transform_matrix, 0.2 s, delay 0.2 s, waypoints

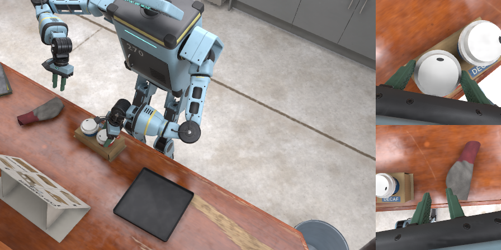R 391 -272 206, 38 7 -92, 18 -98 0, 30. L 420 25 96, 27 -28 -92, -72 -69 0, 86. Base. Camera 1171 820 1676, -53 -27 -80, -56 83 9
right matrix: 0.908 0.177 0.379 0.391 0.163 -0.984 0.069 -0.272 0.385 -0.001 -0.923 0.206; gripper: 0.030
left matrix: 0.635 -0.724 0.270 0.420 -0.668 -0.690 -0.278 0.025 0.388 -0.004 -0.922 0.096; gripper: 0.086
base: 0.000 0.000 0.000

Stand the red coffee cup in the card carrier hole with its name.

right matrix: 0.908 0.177 0.379 0.391 0.163 -0.984 0.069 -0.272 0.385 -0.001 -0.923 0.207
left matrix: 0.635 -0.724 0.271 0.420 -0.668 -0.690 -0.279 0.025 0.389 -0.004 -0.921 0.096; gripper: 0.100
